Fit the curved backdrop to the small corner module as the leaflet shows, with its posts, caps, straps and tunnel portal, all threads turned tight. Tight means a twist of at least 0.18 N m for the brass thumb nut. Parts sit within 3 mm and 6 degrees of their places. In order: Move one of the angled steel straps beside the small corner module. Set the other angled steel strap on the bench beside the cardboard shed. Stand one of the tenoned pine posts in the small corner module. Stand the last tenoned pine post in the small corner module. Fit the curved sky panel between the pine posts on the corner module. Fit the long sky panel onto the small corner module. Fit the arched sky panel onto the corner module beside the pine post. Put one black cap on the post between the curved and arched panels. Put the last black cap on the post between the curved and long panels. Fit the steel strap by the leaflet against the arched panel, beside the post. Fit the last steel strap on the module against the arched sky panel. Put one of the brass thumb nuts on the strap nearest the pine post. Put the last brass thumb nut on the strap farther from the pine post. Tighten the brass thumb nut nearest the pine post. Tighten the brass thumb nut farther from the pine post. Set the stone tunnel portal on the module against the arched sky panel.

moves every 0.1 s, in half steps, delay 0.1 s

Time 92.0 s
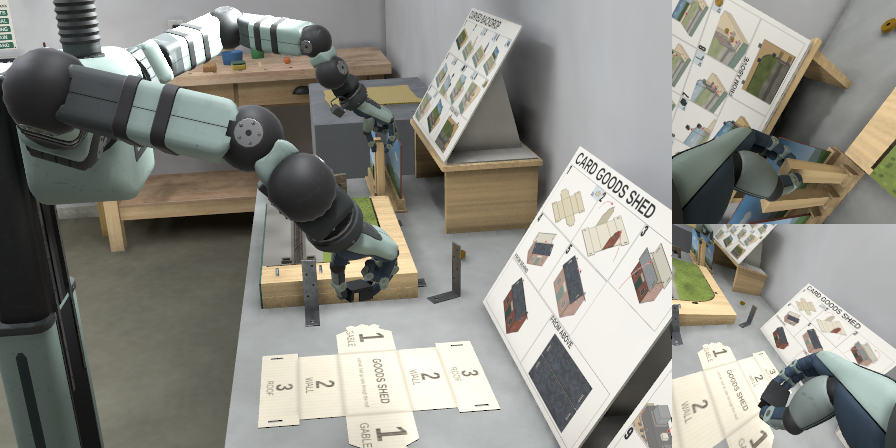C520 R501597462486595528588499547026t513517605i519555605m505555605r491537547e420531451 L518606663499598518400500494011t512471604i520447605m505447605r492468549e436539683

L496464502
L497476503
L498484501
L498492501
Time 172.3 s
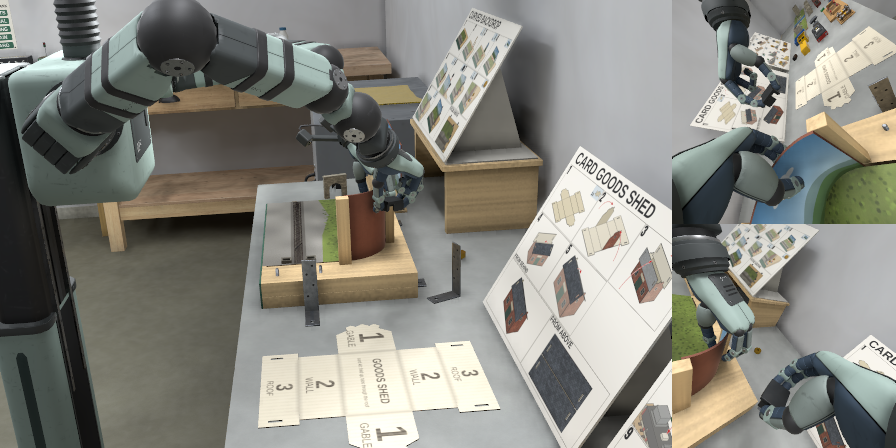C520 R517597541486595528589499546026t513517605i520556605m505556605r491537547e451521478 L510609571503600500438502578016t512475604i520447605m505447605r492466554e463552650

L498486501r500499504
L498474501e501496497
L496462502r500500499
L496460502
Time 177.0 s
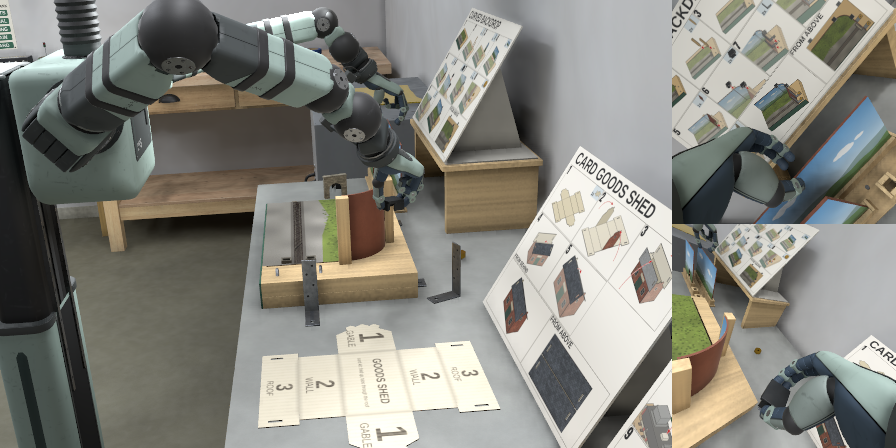C520 R517597541486595528589499546026t513518604i520556605m505556605r491537547e451521478 L526600692501600500400501494020t512477604i520444605m505445605r492466556e434549686

hold
L497498497
hold
L497508499501500502500
L502528499502502504500
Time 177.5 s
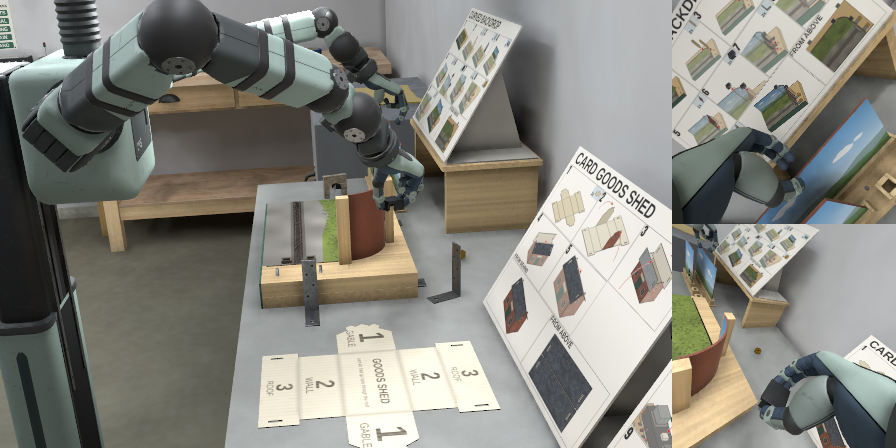C520 R517597541486595528589499546026t513518604i520556605m505556605r491537547e451521478 L526601692501600500400501494020t512477604i520444605m505445605r492466556e435549686

L504540500502502506500
L502540499
L497528499500500500500
L496512500
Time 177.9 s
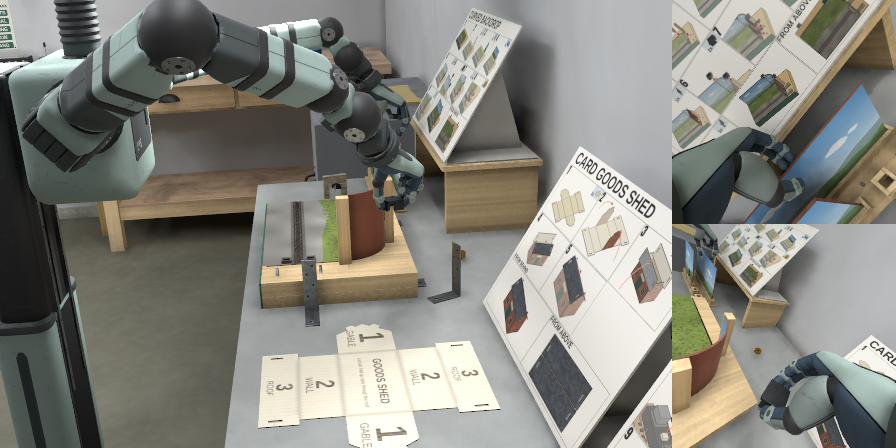C520 R517597541486595528589499546026t513518604i520556605m505556605r491537547e451521478 L527609692498600501400498495020t512477604i520444605m505445605r492466556e437552685

hold
hold
hold
Lt500497500i500502500m500503500
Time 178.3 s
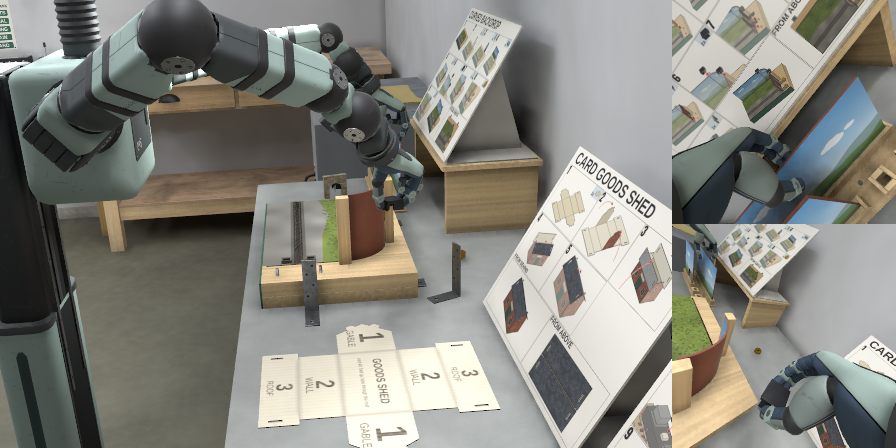C520 R517597541486595528589499546026t513518604i520556605m505556605r491537547e451521478 L527610693499600501400499495020t512477604i520444605m505445605r492466556e436552685

Lt500495500i500503500m500505500
Li500503500
Lt500496500i500504500m500505500
Lt500496500i500504500m500505500
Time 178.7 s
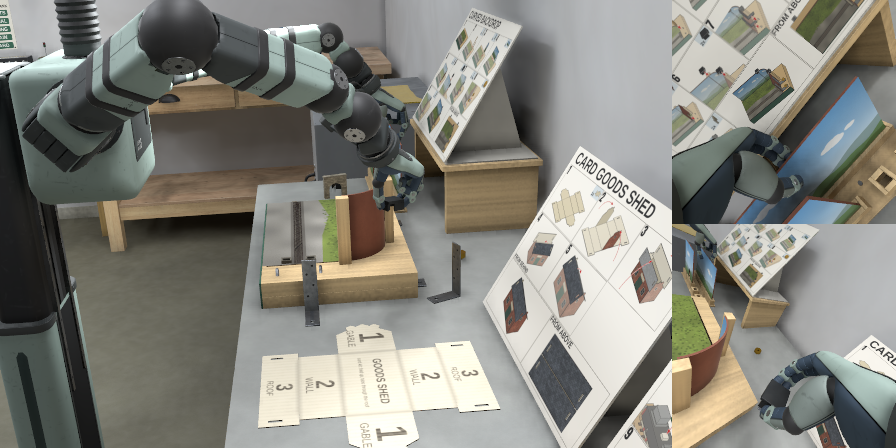C520 R517597541486595528589499546026t513518604i520556605m505556605r491537547e451521478 L527610693499600501400499495012t512473604i520447605m505450605r492466556e436552685

Li500504500m500505500
Lt500496500i500504500m500505500
Lt500496500i500504500m500505500
Lt500496500i500504500
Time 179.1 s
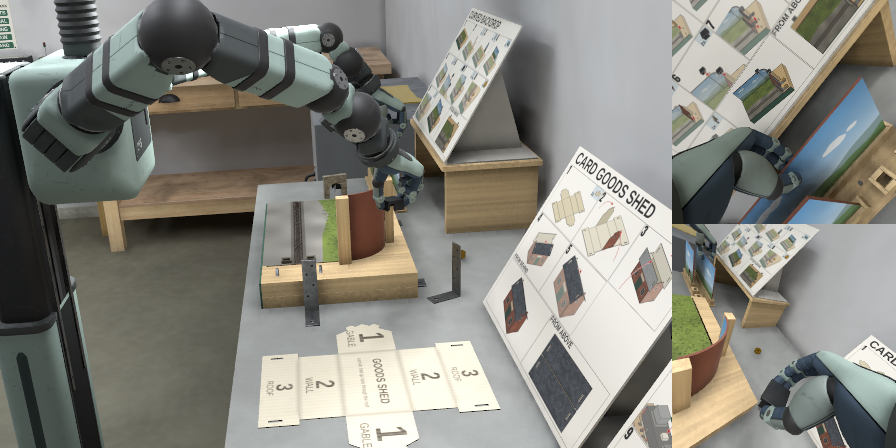C520 R517597541486595528589499546026t513518604i520556605m505556605r491537547e451521478 L527610693499600501400499495003t512469604i520452605m505455606r492466556e436552685

Lt500501500i500504500m500500499
Li500504500m500500499
Lt500497499i500501500m500502499
Lt501492498i499501499m500505499r500500499
